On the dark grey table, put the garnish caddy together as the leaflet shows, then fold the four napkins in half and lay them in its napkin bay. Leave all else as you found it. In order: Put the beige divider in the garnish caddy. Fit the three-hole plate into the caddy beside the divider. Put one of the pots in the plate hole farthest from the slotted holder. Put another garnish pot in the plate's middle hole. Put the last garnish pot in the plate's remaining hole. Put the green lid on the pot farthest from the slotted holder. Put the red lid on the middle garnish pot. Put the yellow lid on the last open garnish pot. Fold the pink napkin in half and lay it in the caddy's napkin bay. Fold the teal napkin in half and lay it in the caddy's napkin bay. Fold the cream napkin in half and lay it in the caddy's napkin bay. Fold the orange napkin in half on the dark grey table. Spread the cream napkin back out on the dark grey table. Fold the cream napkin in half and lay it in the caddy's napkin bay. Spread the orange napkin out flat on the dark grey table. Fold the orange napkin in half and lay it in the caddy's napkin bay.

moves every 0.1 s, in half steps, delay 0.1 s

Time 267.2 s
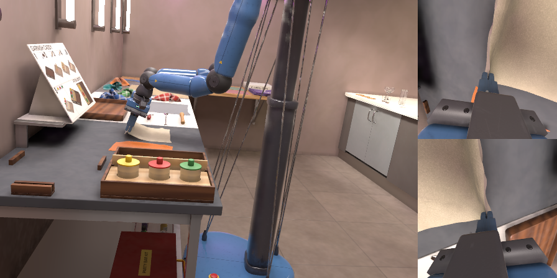C515 R416598675469595496406468490002e513530686 L422598623468595497594532510002e512531591

R470508497501500495500 L469508495500500493500
R475510497501500490500 L477510497501500490500
R487514498503500482500 L487514498501500483500
R497516499503500475500 L497516499503500475500
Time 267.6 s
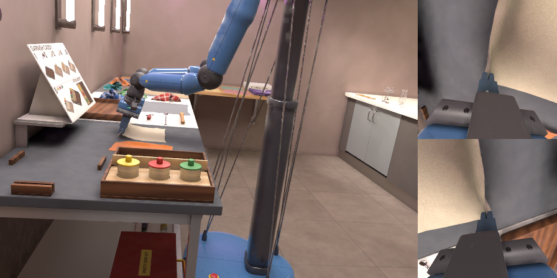C515 R411601675477597497403477489002e502526685 L417601622477597497597524510002e503528594

R503514501503500475500 L503514501503500475500
R505510501503500477500 L504512500503500477500
R505508501502500485500 L505508501502500485500
R504504500501500490500 L505504501501500490500
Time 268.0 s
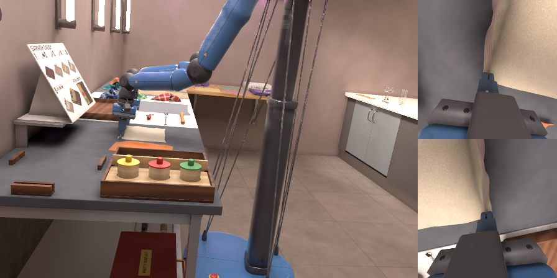C515 R411604675493600499401493489002e491520684 L417604622493600499599507511002e494524596

R504502500500500493500 L504502500500500493500
R503502501500500493500 L502502499500500493500
hold
R500500500 L500500500
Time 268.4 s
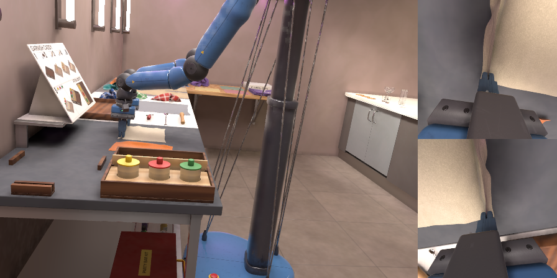C515 R412605675498600499401498489002e487517683 L418605622498600500599502511002e491522596

hold
hold
hold
R500502500 L500502500
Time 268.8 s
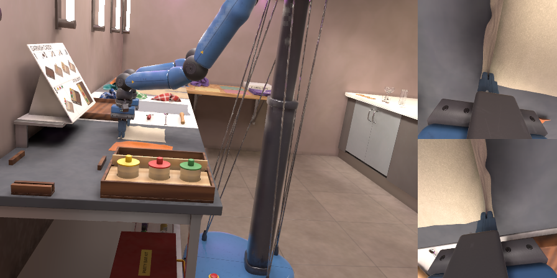C515 R412605675498600499401498489002e488518683 L418605622498600499599502511002e491522596

R500506500 L500506500
R500506500 L500506500
R500506500 L500506500
R500508500 L500506500
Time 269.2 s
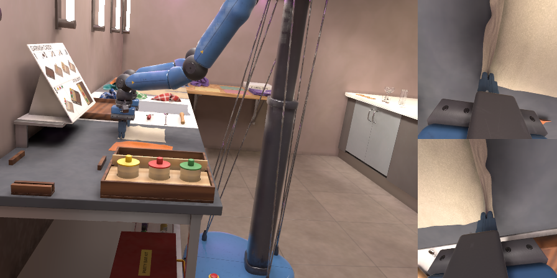C515 R412606675498600500401498489002e487517683 L418605622498600499599502511002e490522597

hold
R500506500 L500508500
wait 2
R500506500500500500534 L500506500500500500534
R500504500
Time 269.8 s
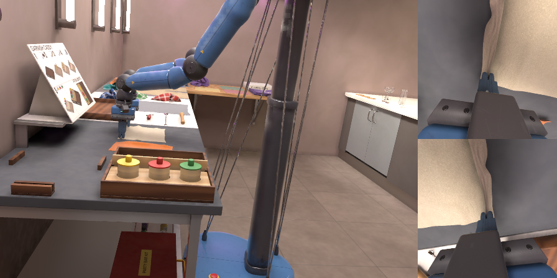C515 R412606675497600500401497489002e487517683 L418605622497600499599503511002e490522597

hold
hold
L500506500
hold
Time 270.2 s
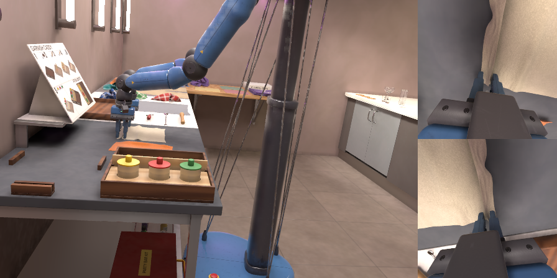C515 R411606675497600500401497489027e487517683 L417606623497600499599503511034e490522597

hold
hold
L506506499
R500506500 L502506499
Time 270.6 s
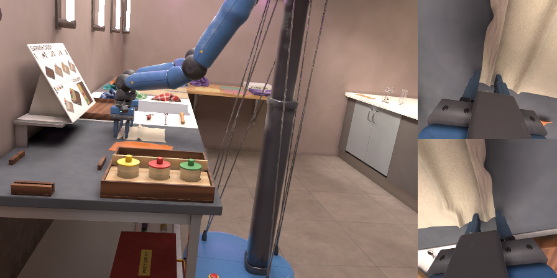C515 R412605675497600500401497489035e487517683 L417606623497600499599503511035e490522597

R495506499 L496508498
R490506499 L492508498
R486506499500500500500 L486506497
R480504498 L482506497
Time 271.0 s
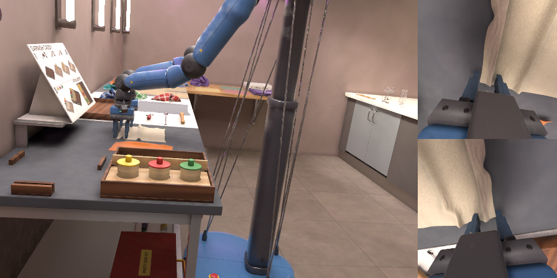C515 R411606675498600500401498489036e483514683 L416606622498600499599502511037e487520597

R478504499 L480506498
R483504499 L480506498
R487506498 L485506498
R487506498 L489506497
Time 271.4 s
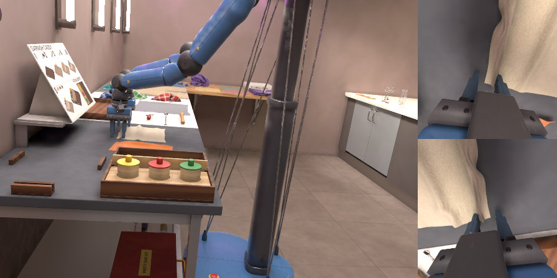C515 R408606674499600500401499489037e479511682 L413606622499600500599501511037e484518598

L489504497
R490504499
hold
hold
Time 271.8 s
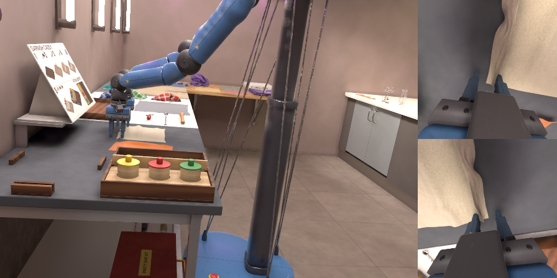C515 R407606674499600500401499489037e477509682 L412606622498600500599502511037e483518598

hold
hold
hold
R497500499499500503500 L497500499
R500496500499500505500 L498494501500500504500
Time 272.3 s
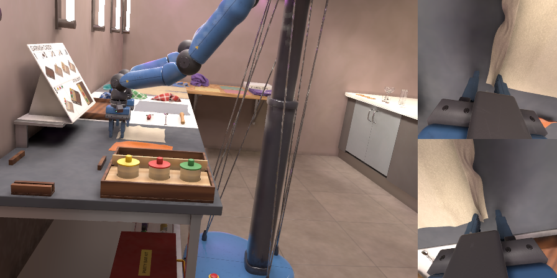C515 R407605674498600499401498489036e478510682 L412606622498600499599502511036e484518598

R500486500499500510500 L500484500499500510500
R503474501500500512500 L503476501498500513500
R504472500500500512500 L503474501500500512500
R502478499499500510500 L500478500499500510500
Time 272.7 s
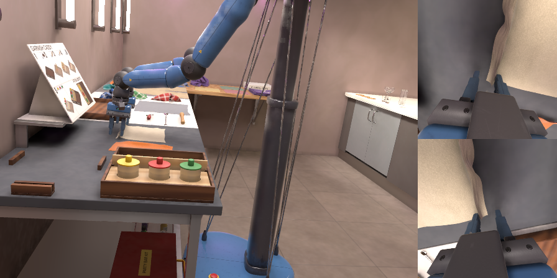C515 R407601674490600499401490489036e488518683 L412601622490600499599510511036e491522596

R497486499498500508500 L499486498498500508500
R496490500499500505500 L497490499499500505500
hold
hold
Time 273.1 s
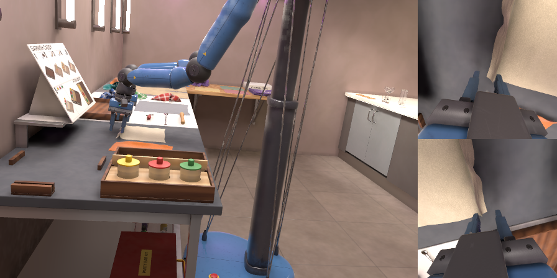C515 R406599674486599498402486489036e492520684 L412599622486599498598514511036e494524596

hold
hold
R498500497499500503493 L498498501499500503493
R494500494500500507500 L496500500500500507500
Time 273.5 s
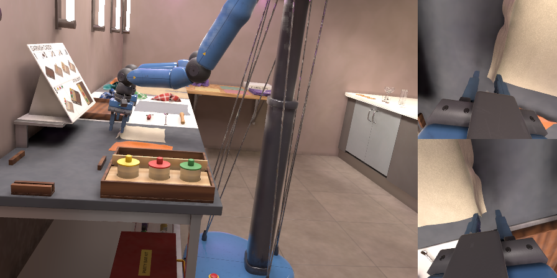C515 R406599674485599498402485489036e492520684 L412599622485599498598515511036e494524596

R490502492499498510500 L493504500499500510500
R489504490498498513500 L490506499498498513493
R492510491497498511500 L493510500499498510500
R496516493500498507493 L497516499500500507493
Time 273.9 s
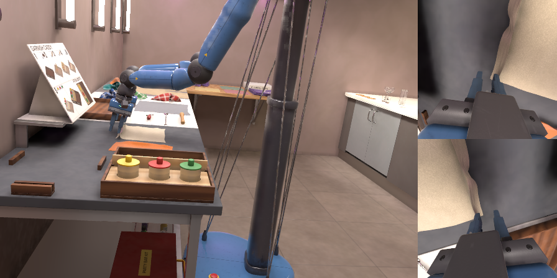C515 R404600672477597497403477488029e494522683 L410600622477597497597523512024e496525595

R499518498500500504500 L500518500
R502516499499500503493 L503516501498500501493
R505512501500500500500 L503510501
R505508501500500500494 L505508501500500500497
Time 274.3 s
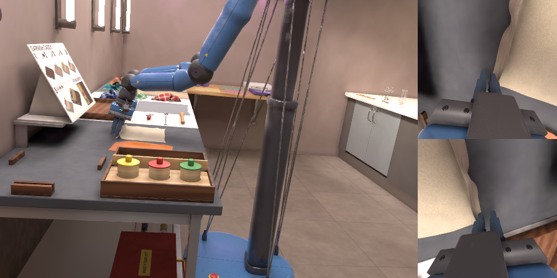C515 R404604672476597497404475488015e494522683 L410604622476597496596524511010e496525596

R505504501 L505504501
R504502500500500500497 L504502500501500502497
R503502501
R503502501 L502502499
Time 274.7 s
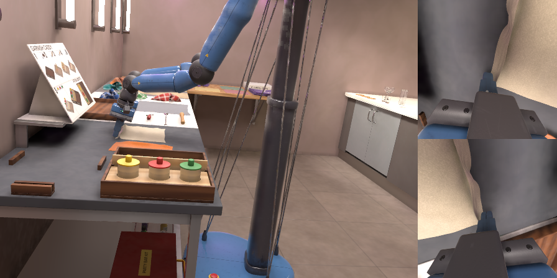C515 R405604672475597497404475488001e495522683 L411604622475597497596525511000e497525595

hold
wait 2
R500500500
R500502500 L500502500
R499504498 L500506500
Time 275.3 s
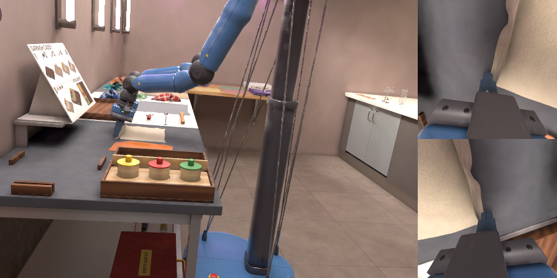C515 R405605672475597497404475488001e495522683 L411605622475597497596525511000e497525595

R497506499 L498506501
R497508499 L497508499
hold
hold
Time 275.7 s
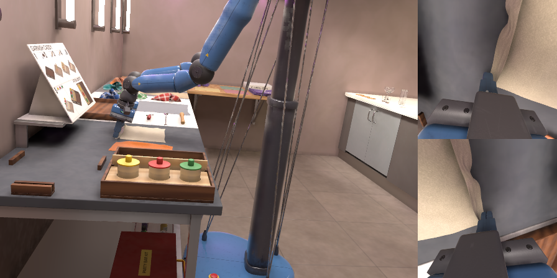C515 R405605672475597497404475488001e494521683 L411605622475597497596525511000e496525595

hold
hold
hold
R496508500 L496510500
R493508500 L493508500
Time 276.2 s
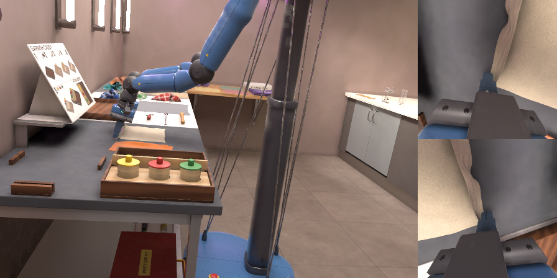C515 R405605672475597497404475488001e493521683 L411605622475597497596525511000e496525596

R487508498 L487508498
R482506497500500500497 L480508498
R477506497 L477506497
R477506497 L477504497
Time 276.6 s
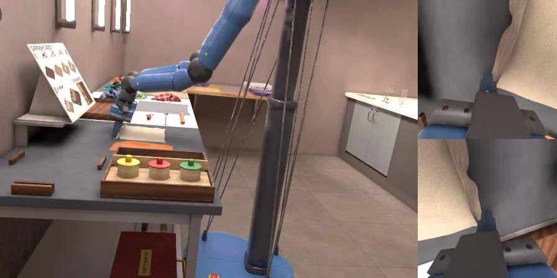C515 R403605672476597497404475488000e490519683 L409605622475597497596525511000e494524596

R478504499 L475504497
R477500497 L477504497
R480500498 L480504498
R480500498 L482502497500500500500
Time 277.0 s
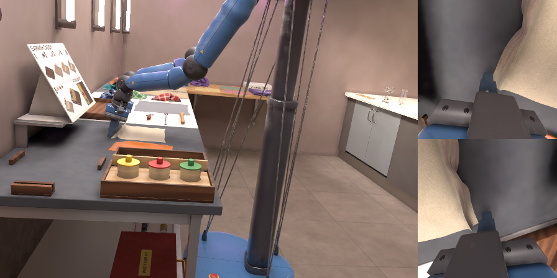C515 R398605671476597497404475488000e485515682 L404605621475597497596525511000e489521597

R483502499 L484502496
R483500499 L485502498
R489502497 L488500500
R492502498 L491502501
